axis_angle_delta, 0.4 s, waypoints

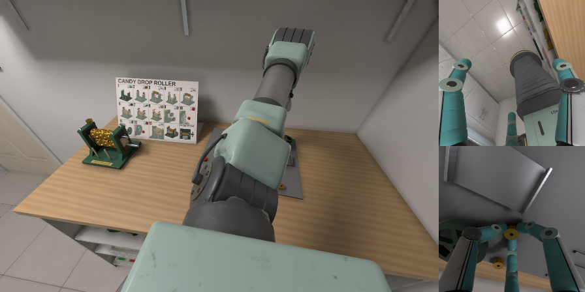R -91 -727 22, 0 0 -100, 99 -13 0, 21, tips 0 -18 146, 16 9 146, -16 9 146. L 452 11 433, 0 0 -100, 0 -100 0, 142, tips 0 82 147, 71 -41 147, -71 -41 147. Base. Head -80 42. Camera 38 -86 581, 13 -73 -67, -98 -18 0

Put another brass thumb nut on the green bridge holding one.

right position: -0.1 0.0 7.0; gripper: 0.6; thumb: 0.0 0.5 -0.2; index: -0.5 -0.4 -0.2; middle: 0.7 -0.4 -0.3
left position: -0.1 0.0 0.0
base: 0.2 0.0 0.0
head: 0.1 0.0
